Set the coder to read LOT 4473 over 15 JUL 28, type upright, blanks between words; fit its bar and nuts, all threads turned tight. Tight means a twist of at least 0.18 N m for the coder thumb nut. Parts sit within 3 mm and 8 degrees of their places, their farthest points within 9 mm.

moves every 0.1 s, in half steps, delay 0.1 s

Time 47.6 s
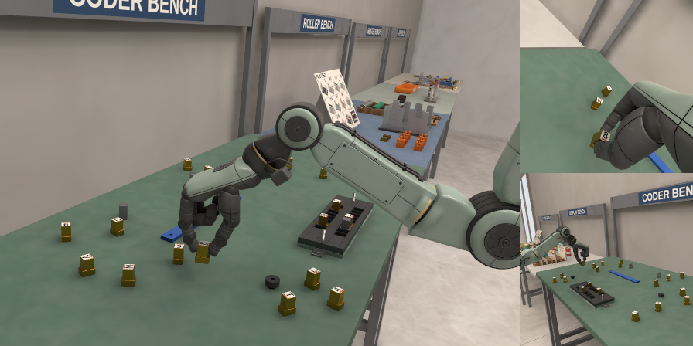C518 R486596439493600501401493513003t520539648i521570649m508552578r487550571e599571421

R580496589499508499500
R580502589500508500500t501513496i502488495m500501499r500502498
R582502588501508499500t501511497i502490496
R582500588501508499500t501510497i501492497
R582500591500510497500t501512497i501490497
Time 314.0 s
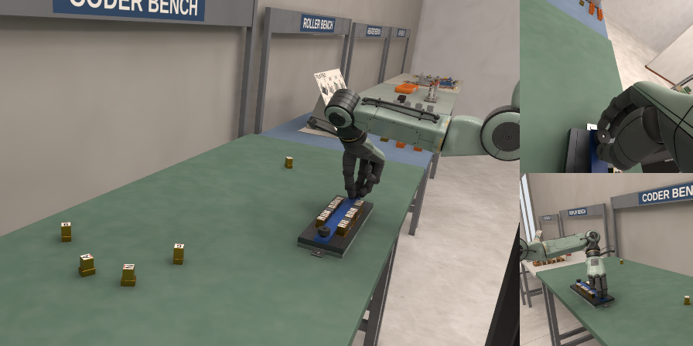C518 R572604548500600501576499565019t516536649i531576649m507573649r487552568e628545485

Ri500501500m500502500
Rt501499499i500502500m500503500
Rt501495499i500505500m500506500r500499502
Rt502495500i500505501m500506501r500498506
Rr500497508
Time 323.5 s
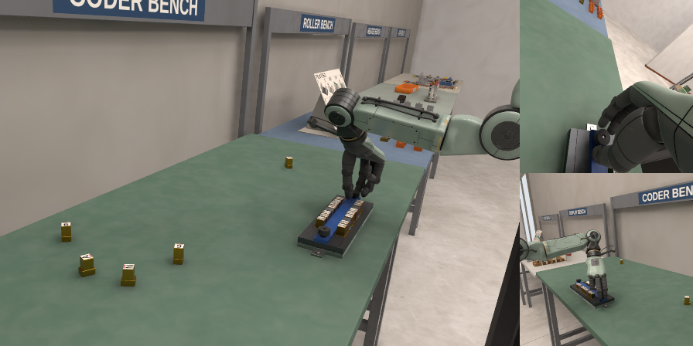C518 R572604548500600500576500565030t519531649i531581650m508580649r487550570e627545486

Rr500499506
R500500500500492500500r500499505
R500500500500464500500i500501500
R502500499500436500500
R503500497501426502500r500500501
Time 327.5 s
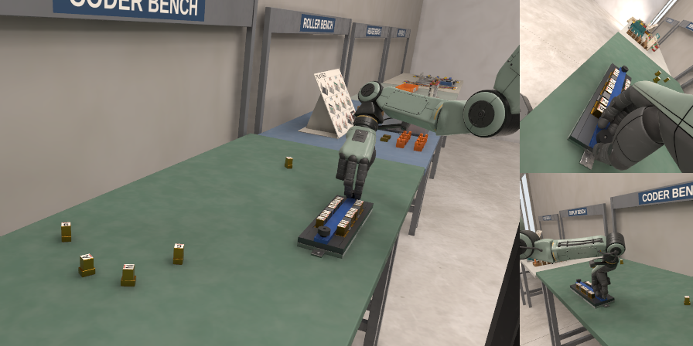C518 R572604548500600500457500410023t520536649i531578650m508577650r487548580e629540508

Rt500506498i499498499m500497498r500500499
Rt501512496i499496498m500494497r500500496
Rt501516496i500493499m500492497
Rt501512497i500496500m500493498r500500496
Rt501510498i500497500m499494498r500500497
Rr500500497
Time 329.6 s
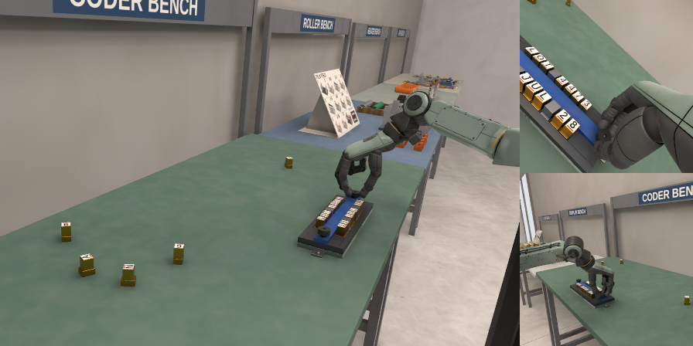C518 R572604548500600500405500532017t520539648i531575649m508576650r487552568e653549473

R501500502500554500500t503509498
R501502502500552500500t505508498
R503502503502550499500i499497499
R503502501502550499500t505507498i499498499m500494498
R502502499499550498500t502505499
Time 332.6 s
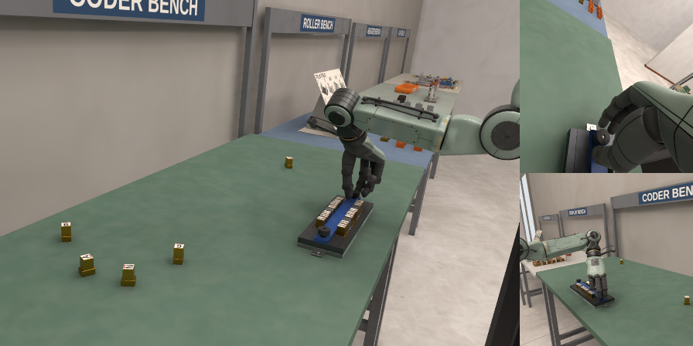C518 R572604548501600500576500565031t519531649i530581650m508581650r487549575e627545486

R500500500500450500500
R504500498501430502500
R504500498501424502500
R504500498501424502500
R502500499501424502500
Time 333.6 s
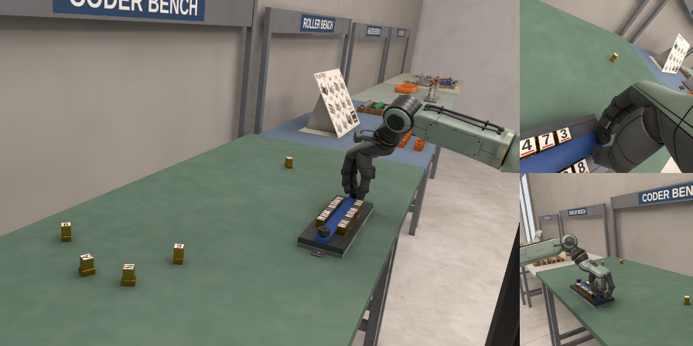C518 R572604548501600500468501595031t519531649i530581650m508581650r487548579e655549472

R501500502501448502500
R500500500500450500500
R500498500500452500500
R501500502501450502500
R503500501501450502500
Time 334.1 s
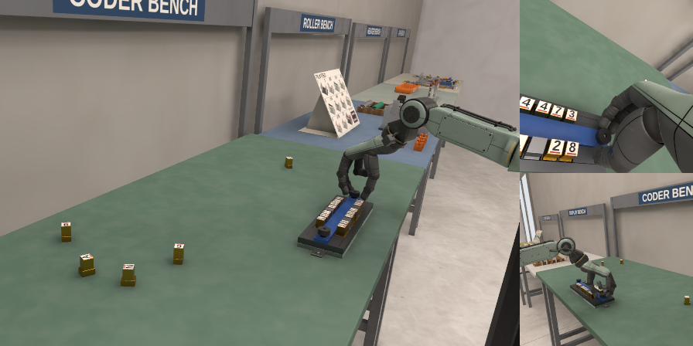C518 R572604548501600500427500568031t519531649i530581650m508581650r487548579e657549469

R503500501500450500500
R500500500499448498500
R500500500500444500500
R501500502500442500500
R501500502500438500500
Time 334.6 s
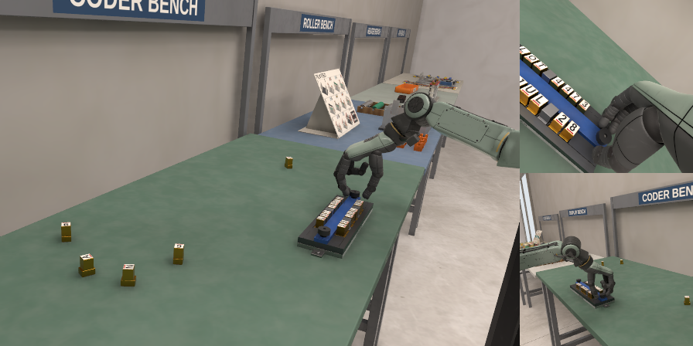C518 R572604548500600501403500524031t519531649i530581650m508581650r487548579e653549474

R501500502497430499500
R501500502497424499500
R501500502499422498500
R501500502499424498500
R498500501499424498500
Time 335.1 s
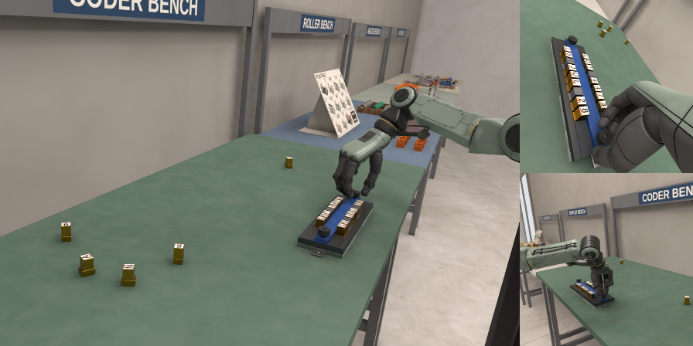C518 R572604548499600501410500456031t519531649i530581650m508581650r487548579e643547490

R500500500499422498500
R500500500499422498500
R500500500499436498500
R500500500499466498500
hold
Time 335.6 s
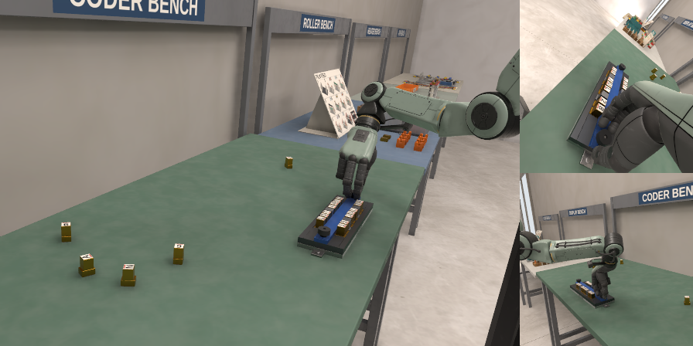C518 R572604549499600500455500410031t519531649i530581650m508581650r487548579e631540507

hold
hold
hold
Rt500503500i500499500m500497500
Rt500505500i500497500m500495500
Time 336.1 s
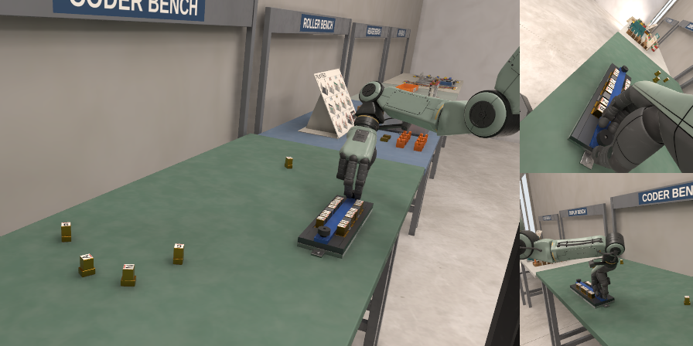C518 R572604549499600500456500410031t519531649i530581650m508581650r487548579e630540508

hold
Rt500504500i500497500m500496500
R500500500i500496500m501500500
Rt500500499i500501501m500499500
Rt501505499i500499500m500497499r500501499
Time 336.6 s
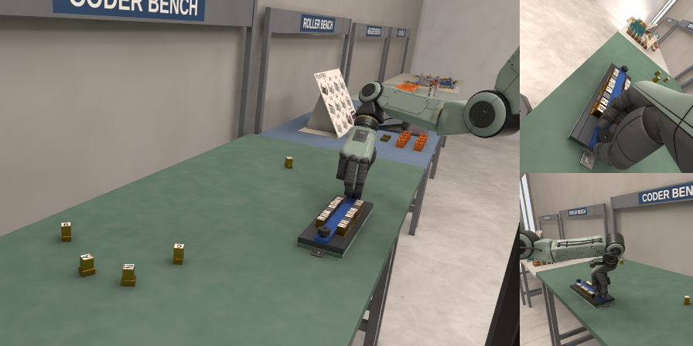C518 R572604549499600500456500410021t519536649i530576650m508577650r487548579e630540508

Rt501507498i500499499m500495498r500500496
Rm500495498
Rt500507498i500498499m500494498r500500496
Rr500500497
Rr500500497
R500498500500510500500t500509498i499497500m499493498r500501497
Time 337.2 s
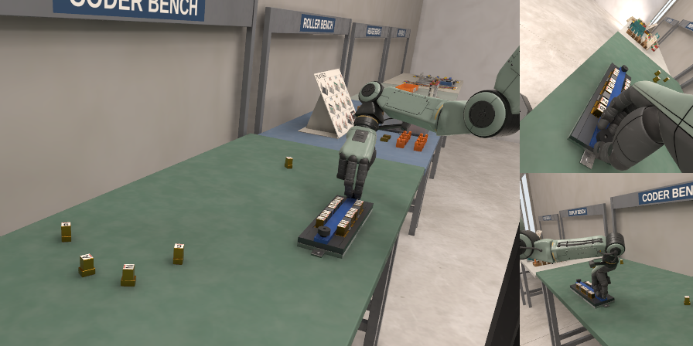C518 R572604549499600500456500410019t520538648i531576649m508576650r487549574e630540508

R501498497500536500500t501511497i499496499m499492497r500501497
R501498497500558500500r500501497
R502498499500564500500r500501497
R500500500500566500500i500499500
R501500502503566501500t503511497i500498500m500490496r500501498
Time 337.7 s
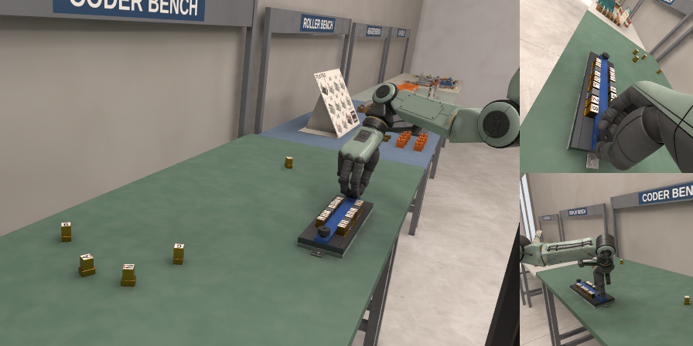C518 R572604548500600500423500437017t518539648i530573648m508577650r487550569e639545497

R500500500503566501500t504513497m500489496r500502499
R502500499500566500500t505514497i499496499
R500500500500566500500t507513497i499497499
R500500500502566499500t510510498i499498500m499491497
R501502497502566499500t511507498i499498499m499493497
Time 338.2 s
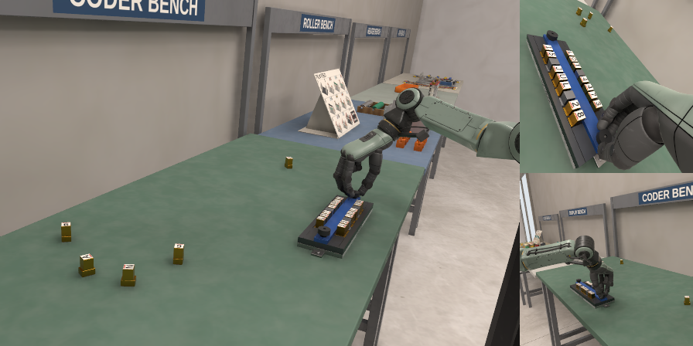C518 R572604548500600500401500488017t514540648i531575649m509576650r487552567e647548484

R502502495501564502500t510505499i499499499m499495498
R502500495503560501500t507504499i499499499m500498499
R501500497502556499500i499498499m500495498r500499501
R500502500500554500500t503508498i499495499m500492497
R501502502500550500500t503512497i499493499m499490497
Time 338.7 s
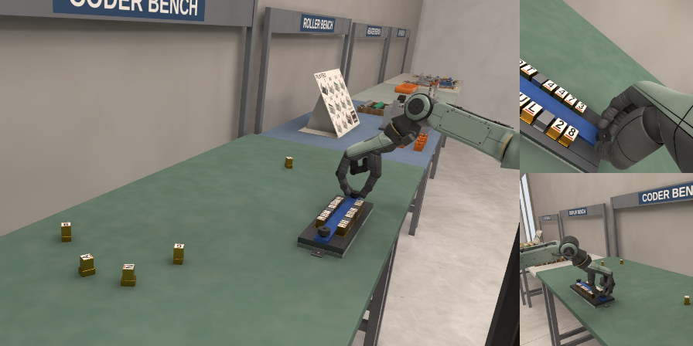C518 R572604548500600500411500546019t520538648i531577649m508577650r487552568e655549471

R502502499502550499500t503514496m499490496
R501502497502550499500t503509498i499497499m500493498r499501499
R499502498500550500500t503508498m500495498
R500502500499550498500t504507498
R501502502499552498500m500494497
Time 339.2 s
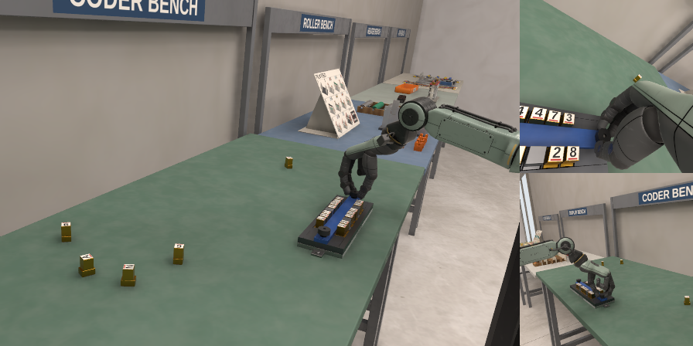C518 R572604548500600500442499582017t519539648i531575649m508575650r486552568e658549469

R501500502500556500500
R502500499500558500500
R499500498500560500500t505509498m500495499
R497502499499564498500t505511497i499494498m499494498
R496500500499568498500t506511497m500496499
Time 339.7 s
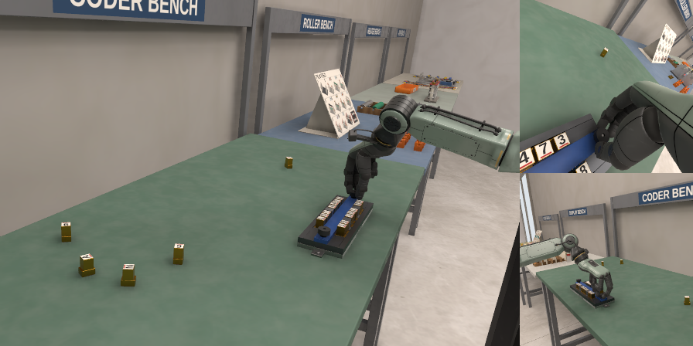C518 R572604548500600500492500600017t518539648i531576649m508573649r486552567e653549473

R496500502499568498500m500498499
R499500503497568499500t507510498
R498500501498566501500i498495499
R496500502500566500500t508510498
R495500504499564498500t507508498i499496499
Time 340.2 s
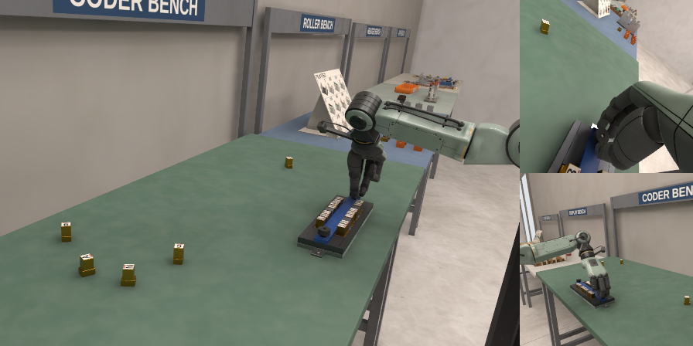C518 R572604548500600500552500585016t517539648i531575649m508572648r486552567e637547481

R495500504497542499500t503503499i500498499m500501500
Rt502499500i500500499m500502501
Ri500501500m500502501
Rt504499500m500502500
Rt504499500i500501500m500502500
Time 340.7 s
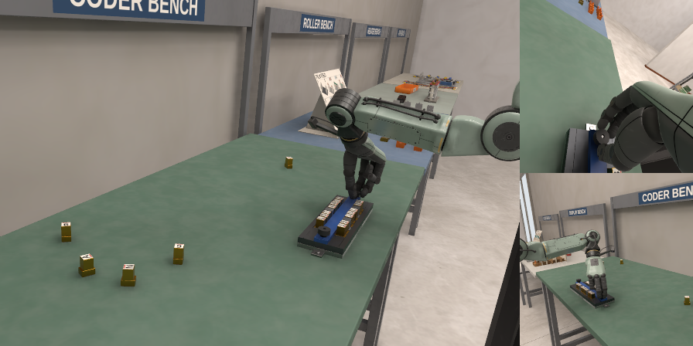C518 R572604548500600500576500565018t513537648i531576649m508572649r486552567e628545485

Rt504498500i500503500m500504500
Rt503497500i500504500m500505500
Rt502497500i500503500
Ri500501500r500500501
Rm500503501r500498505
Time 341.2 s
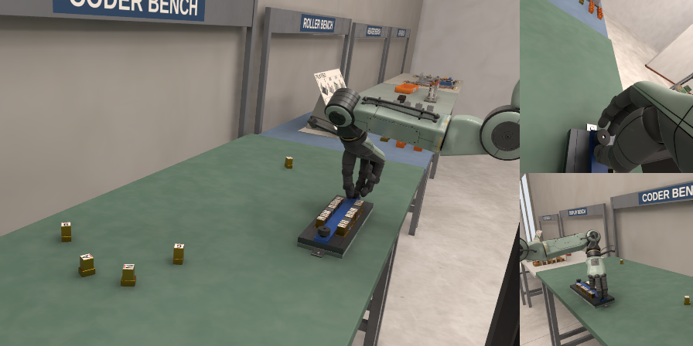C518 R572604548500600500576500565027t518533648i531580649m508578648r486552567e628545486

Rt501499501i500500501r500499506
R498500501500496500500i500501501r500499506
R500500500500470500500t501499501m500501501r501499506
R502500499500440500500r501498505
R503500497500426500500m500501500r501498504
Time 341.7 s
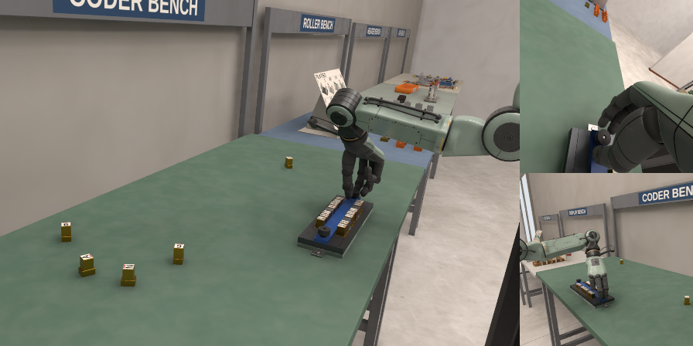C518 R571604548500600499569500572031t519531649i531581650m508581650r486550575e630546484

R503500497501424502500
R502500499501424502500
R500500500501426502500r500500501
R501500502501430502500
R503500501501434502500
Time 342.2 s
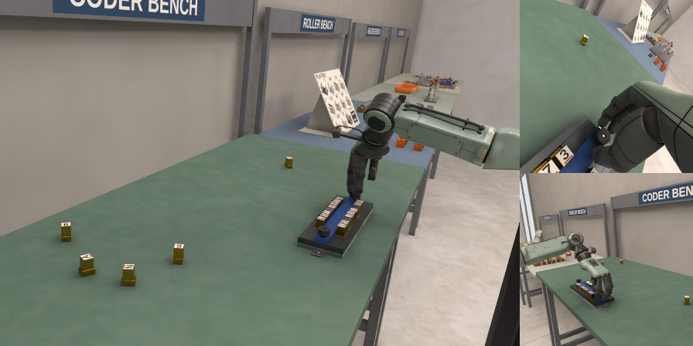C518 R572604548501600499505501600031t519531649i531581650m508582650r487548579e649549475

R502498499501440502500
R502498499501444502500
R502500499501448502500
R501500502501450502500
R501500502501450502500
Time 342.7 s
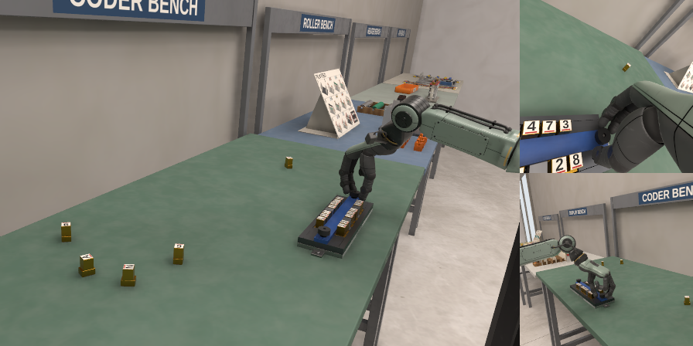C518 R572604548501600500446501584032t519531649i531581650m508582650r487548580e658549469

R501500502501450502500
R502500499500450500500
R500500500500450500500
R501500502500450500500
R503500501500448500500
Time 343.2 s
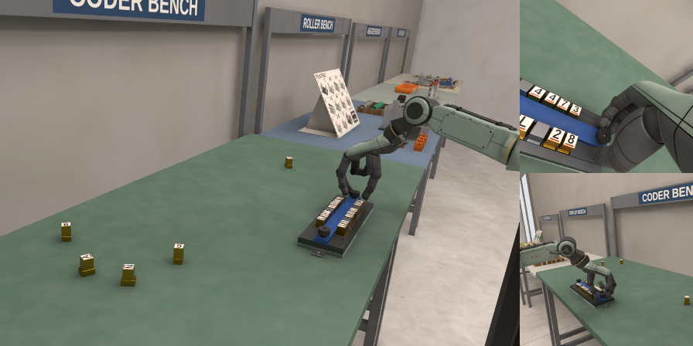C518 R572604548500600501416500554032t519531649i531581650m508582650r487548580e656549470

R501500502500444500500
R500500500499440498500
R501500502499434498500
R501500502498426501500
R501500502498424501500
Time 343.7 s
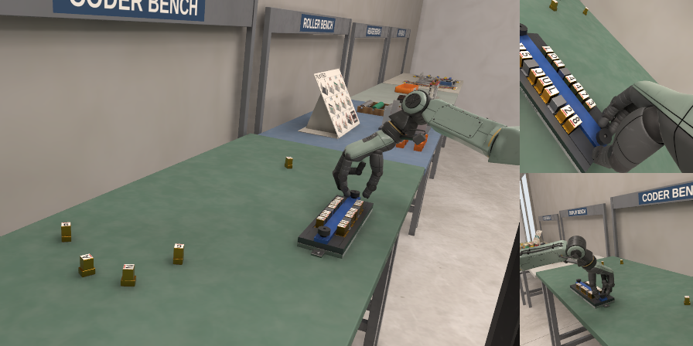C518 R572604548500600501400500501032t519531649i531581650m508582650r487548580e649549480

R499500503499422498500
R498500501499422498500
R500500500499424498500
R500500500499424498500
R500500500499424498500
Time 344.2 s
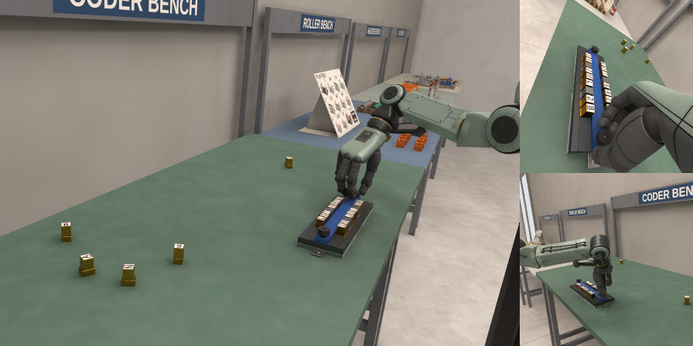C518 R572604548499600501426500433032t519531649i531581650m508582650r487548580e637544499

R500500500498446496500
R500498500498478496500
hold
R502500499502500499500
hold
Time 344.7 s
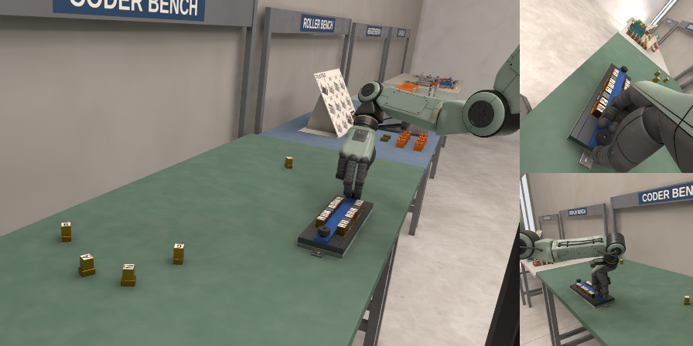C518 R572604549499600500457499410032t519531649i531581650m508582650r487548580e629540508

Rt500502500i500499500
Rt500506500i500496500m500496500
Rt500506500i500495500
Ri500495500m500495500
Ri499499500m500499500
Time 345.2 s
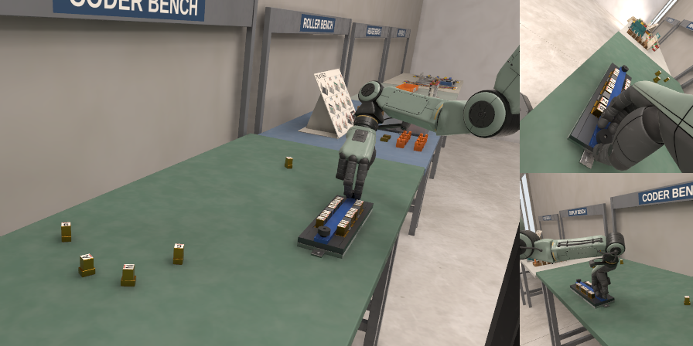C518 R572604549500600500457500410024t519535649i531578650m508579650r487548580e630540508

Rt501507498i499497499m500497499r500500499
Rt502514496i499494498m500495498r500500496
Rt502514496m500494498
Ri499494498r500500496
Rt501512497r500500497
Rt501511497r500500497
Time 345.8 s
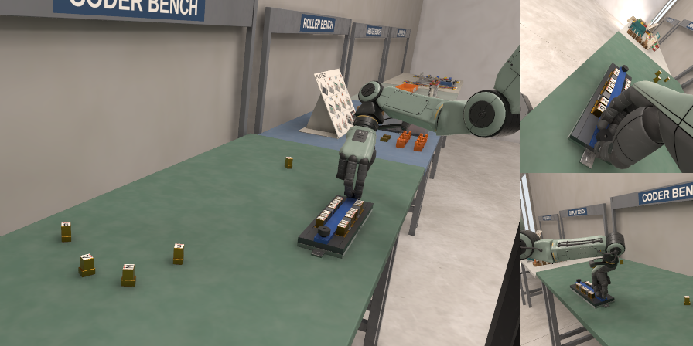C518 R572604549500600500457500410018t519539648i531575649m508577649r487548576e630540508

R499498498500520500500i499495499r500500497
R501500497500548500500t501511497r500501497
R501500497500562500500t501509498i500497500m500496499r500501497
R500498500500566500500t502507499i500498500m500497499r500501497
R498500501501566502500t503506499
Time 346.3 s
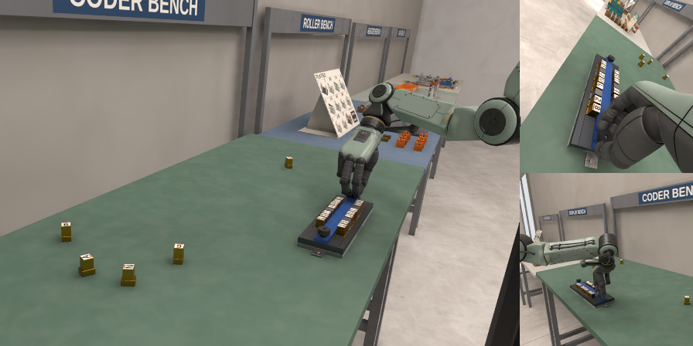C518 R573604548500600500432500426017t518539648i530574649m508578650r487549571e635543502

R500500500501566502500t503503499i500501500m499497499r499502499
R502500499500566500500t503502499r499501501
R500502500500566500500r500500502
R500500500503566501500r500499503
R499500498503566501500t502505499i499497499m500496498
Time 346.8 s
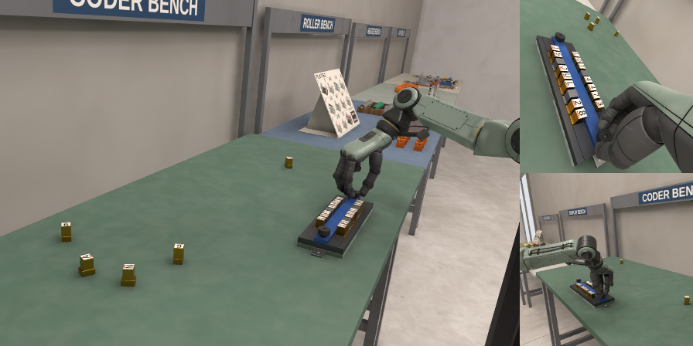C518 R572604548500600500402500481020t519538648i531576650m508578650r486551570e646548486

R500502500502564499500t502507499i499496499m500495498r500500499
R502502499500562500500t502510498i499495499m500494498r500501498
R501500497501558502500t502508498r500501497
R500500500502554499500t503508498r500501498
R501502502502552499500t505505499i499498499m500496499r500501498
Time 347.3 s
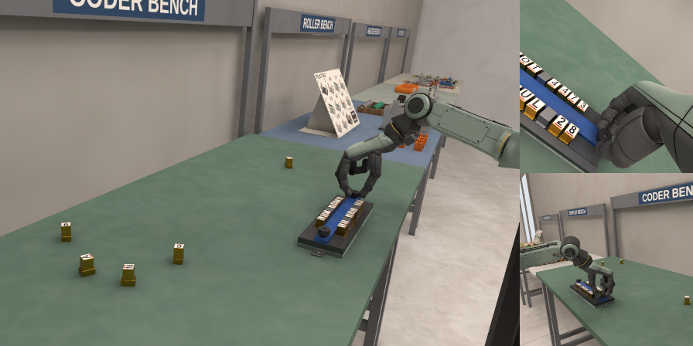C518 R572604547500600500411500545017t516540648i531574650m508578650r486551569e655549471

R502502504500550500500t507504499m500497499
R500502500500550500500t506503499i499498499m500498499r500500501
R499502498500550500500t505502499r500499502
R499500498500550500500t504504499i499496499r500499503
R500500500500552500500t502508499i498495499m500496499r500500501
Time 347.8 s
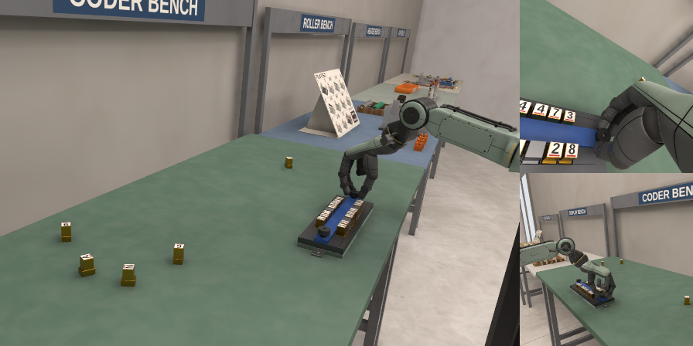C518 R572604548500600500437500578018t520538648i531576650m508576649r486551569e658549469

R501500502499554498500t502508498r500500499
R503500501499556498500t502509498i499495499m500495498r500501498
R503502501500558500500
R500502500500562500500t504505499i499496499m500498499r500501498
R498502501499566498500t505506499r500500499
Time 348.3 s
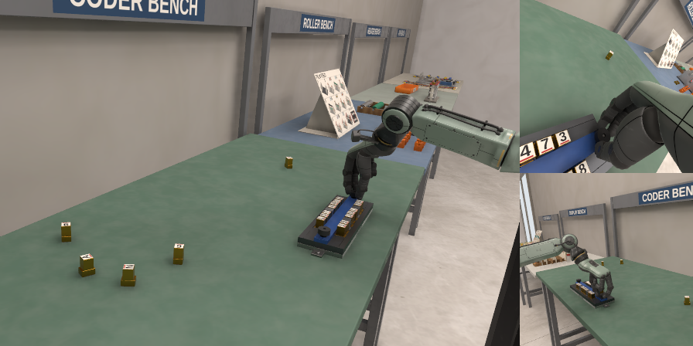C518 R572604548500600500485500599018t518538648i531575650m508575649r486552569e654549472

R498502501499568498500m500499500
R500500500499566498500t504505499i499497499m499500500r500499501
R501500502499566498500
R501500502499566498500t502504499i499498499r500499502
R498500501499566498500t503505499i499497499r500499502
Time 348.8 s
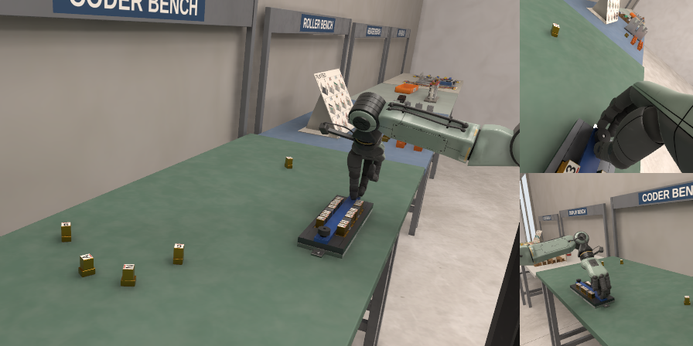C518 R572604548500600500546500589019t519537649i531576650m508575649r486551568e639548480

R497500503497556499500t502503499i500498499r500500501
R497500503498530501500t502501500i500499500r500501499
R499500503t502500500i500501500m500501500
Rr500500499
Rt500499500i500502500m500502500
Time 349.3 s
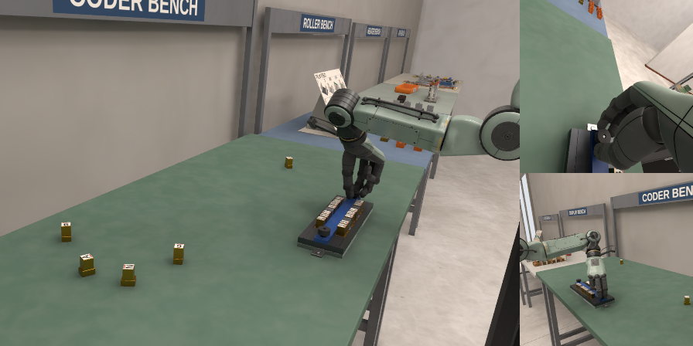C518 R572604548500600500576500565021t518536649i531576650m507576649r486551569e628545486

Rt500499500i500502500m500502500
Rt500496500i500504500m500504500
Rt500495499i500504500m500504500r500499504
Rt500496500m501503501r500498507
Rt500499500r500498508
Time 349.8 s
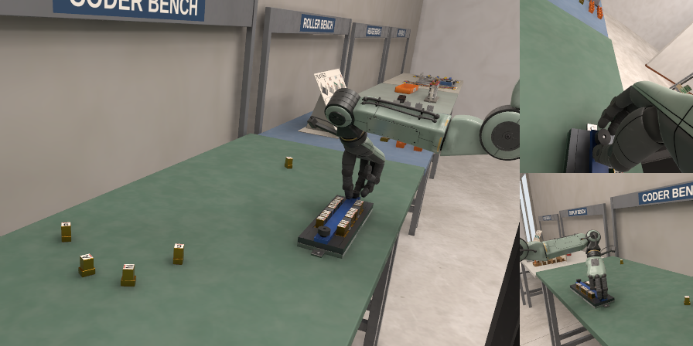C518 R572604548500600500576500565029t519532649i531580650m507580649r486550569e628545486

Rr500499506
Rr500500504
R500500500500488500500t501500500
R500500500500458500500m500501500
R501500497500432500500r500500501
